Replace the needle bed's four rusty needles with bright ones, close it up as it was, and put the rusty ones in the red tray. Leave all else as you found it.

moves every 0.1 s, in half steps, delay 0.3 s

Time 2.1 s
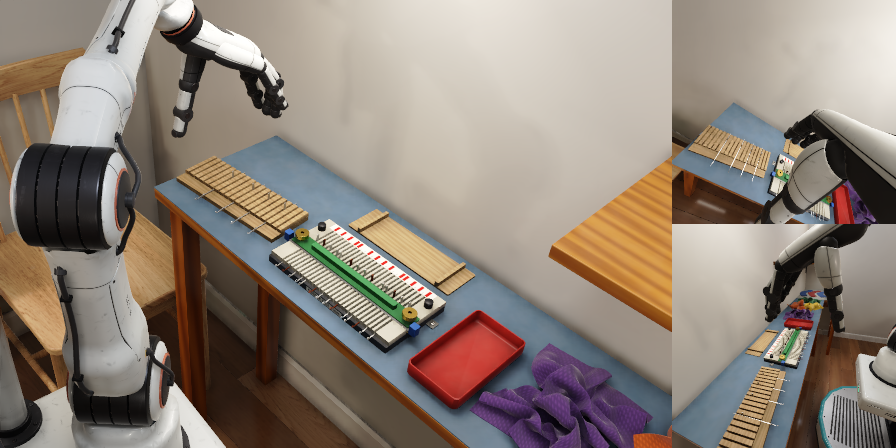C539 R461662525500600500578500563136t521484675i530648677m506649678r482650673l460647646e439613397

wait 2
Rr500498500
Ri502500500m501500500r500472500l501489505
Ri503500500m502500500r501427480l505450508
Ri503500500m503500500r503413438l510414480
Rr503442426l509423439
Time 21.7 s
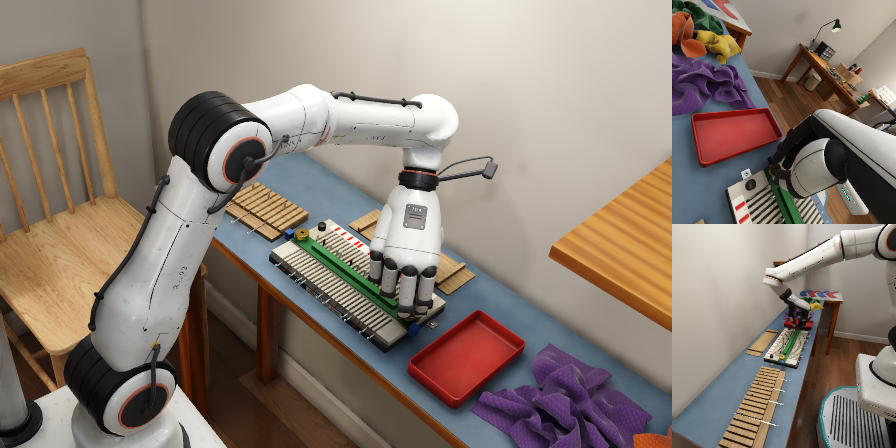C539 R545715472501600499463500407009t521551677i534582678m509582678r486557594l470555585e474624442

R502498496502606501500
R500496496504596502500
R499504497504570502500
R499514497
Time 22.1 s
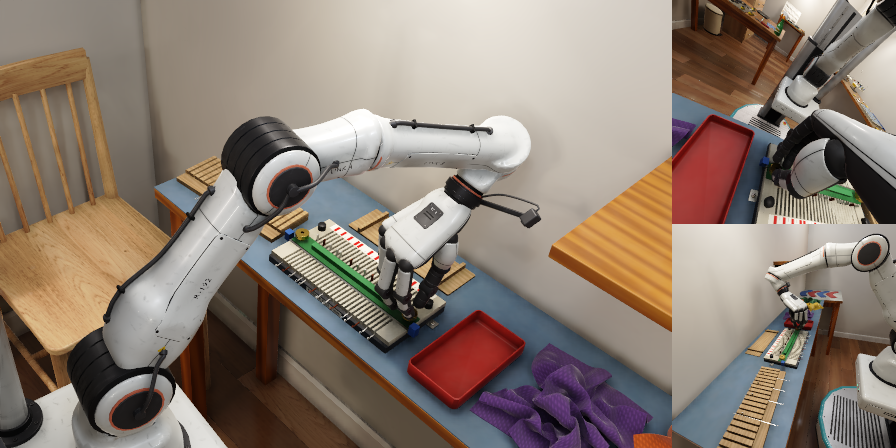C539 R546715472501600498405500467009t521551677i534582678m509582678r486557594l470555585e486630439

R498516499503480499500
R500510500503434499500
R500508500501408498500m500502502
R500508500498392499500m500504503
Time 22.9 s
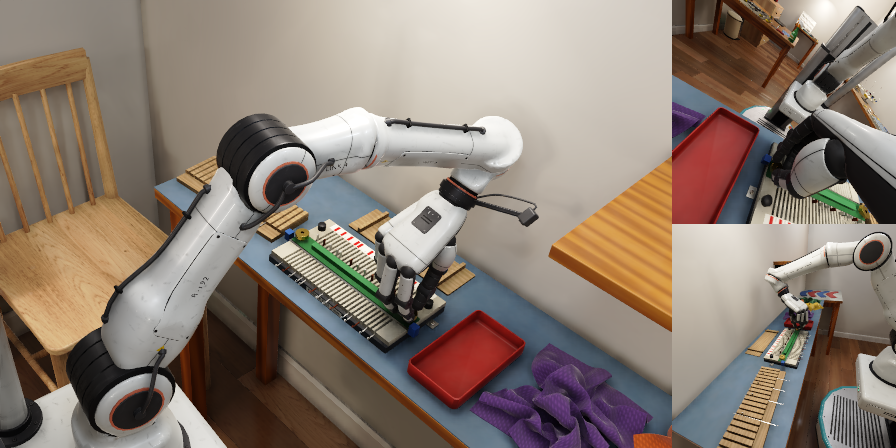C539 R545717472500600501435501424007t522551677i534582678m508577675r486557594l470555585e481628442

R501508498498382499500m501510506
R501508498498384499500m501511507
R501508498499390497500i499499499m501512506
R500508500501392498500i499499499m501514507
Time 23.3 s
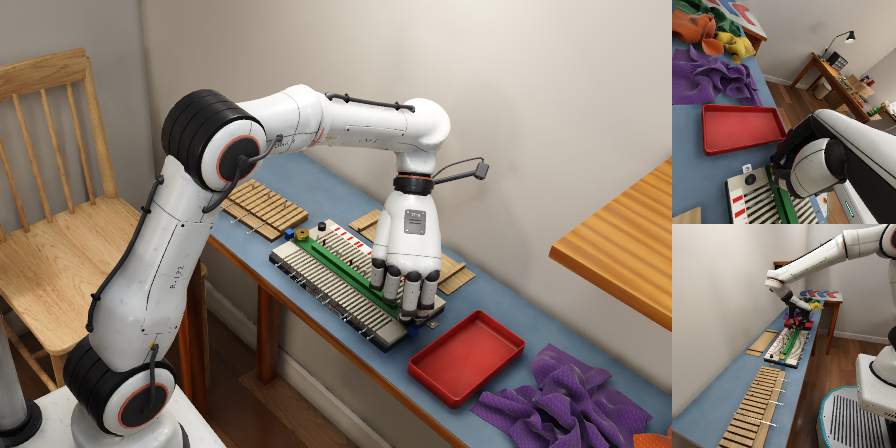C539 R545717472499600501508501400006t522551677i534582678m509576675r486557594l470555585e468621439

R501510498501398498500m501515507
R499510497501404498500
R498510499503410499500i501501501m502516508
R499510497503422499500m502517508
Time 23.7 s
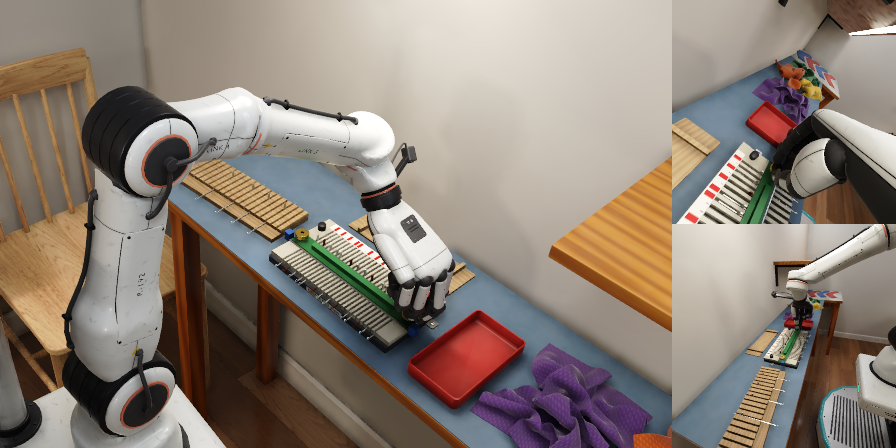C539 R545716472499600500584501446006t521551677i533581677m508577676r486557594l470555585e447612420

R499510497502454496500m502517508
R500510500502484496500m502518507
hold
Rm501517506
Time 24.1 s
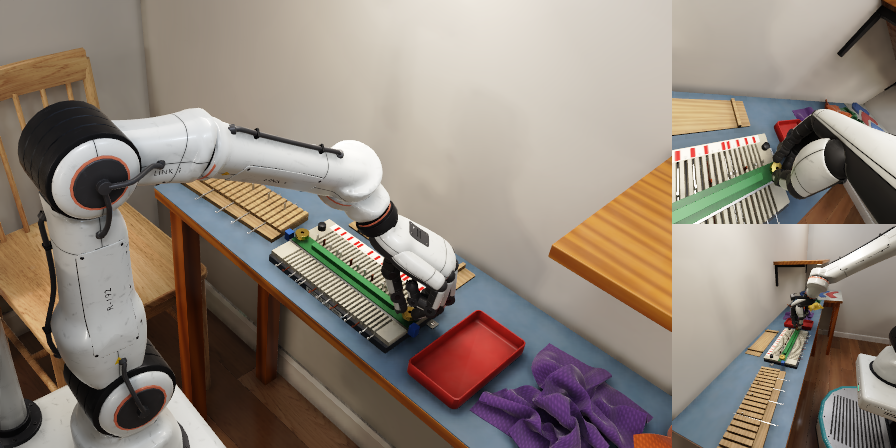C539 R545716472500600499600500497008t521551677i534582678m509579678r486557594l470555585e436611410

hold
R500510496m500516506
R500498496501500503500
R500492496501512503500
R501494498499544502500m500503501
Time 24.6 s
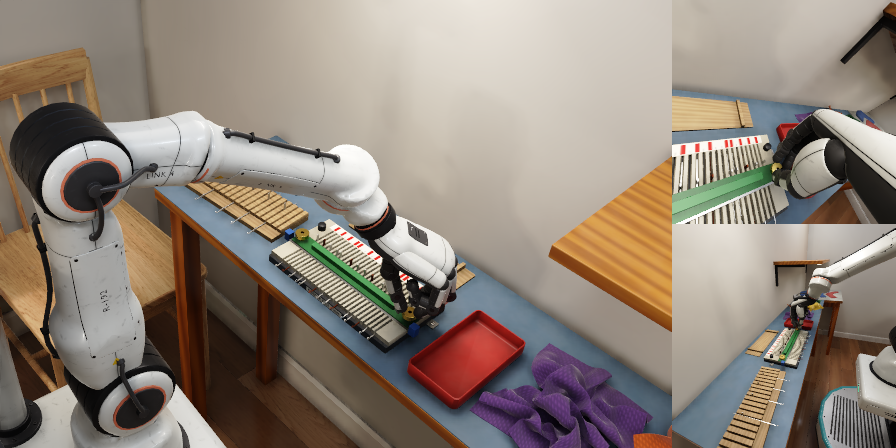C539 R545716472501600500600499498009t521551677i534582678m509581678r486557594l470555585e435611410

R501496503500570500500m500489496
R501500503498584499500m499486495
R502500501497592501500
R502500501497600501500
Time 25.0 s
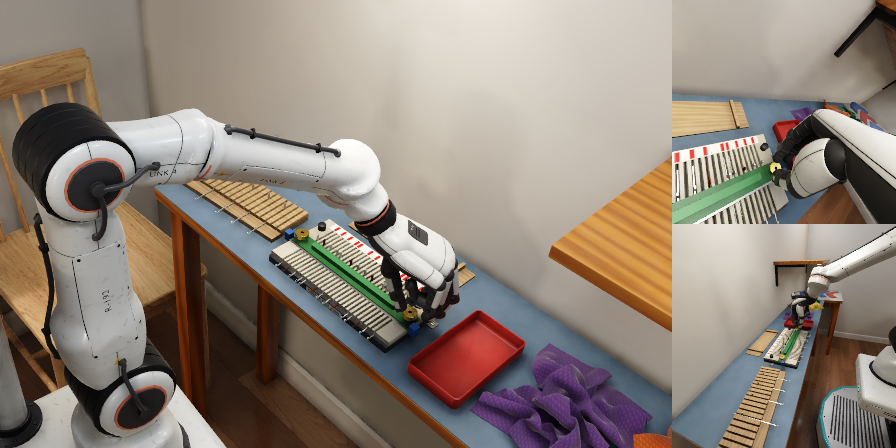C539 R545715472500600500597500476015t521551677i534582678m509594683r486557594l470555585e440611413

R501500503497608501500
R499502502499610502500
R500502500499612502500
R503502499498616504500
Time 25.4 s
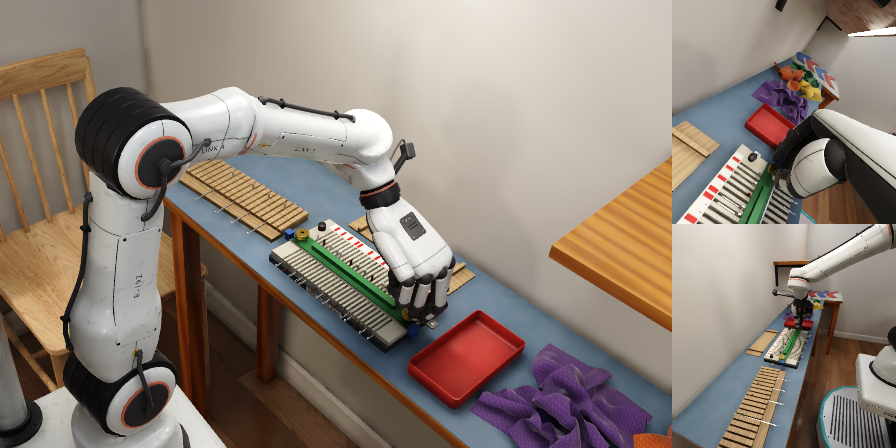C539 R545714472501600501558500418009t521551677i534582678m509582679r486557594l470555585e455615429

R502502501498618504500
R500502500501616503500
R501500498502614501500
R502498496502616501500
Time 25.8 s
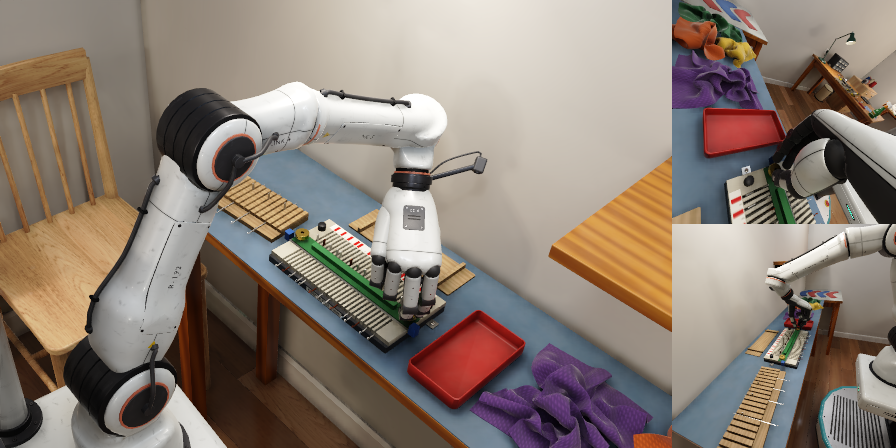C539 R545715472501600500474500403009t521551677i534582678m509582679r486557594l470555585e474624442

R502498496503606503500
R500498496504596502500
R499504497502572501500
R498512499504534502500
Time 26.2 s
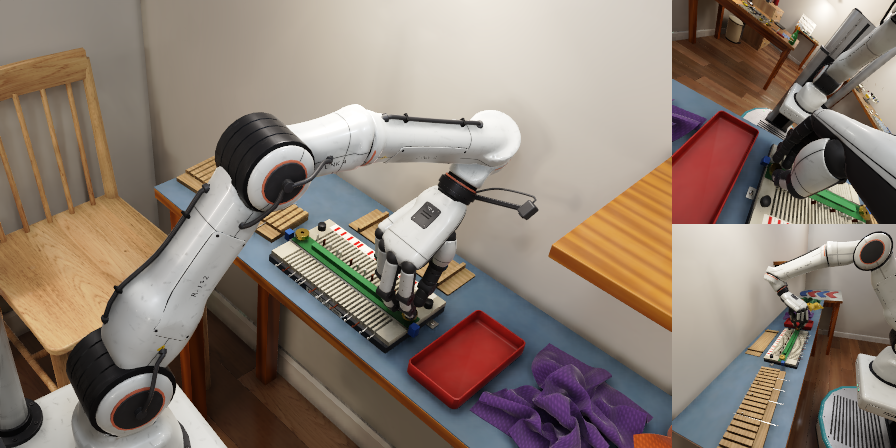C539 R546715472501600499410500457009t521551677i534582678m509582678r486557594l470555585e486630439

R498516499504486500500
R501512498503438499500
R502510501501408498500m501502502
R500510500498394499500
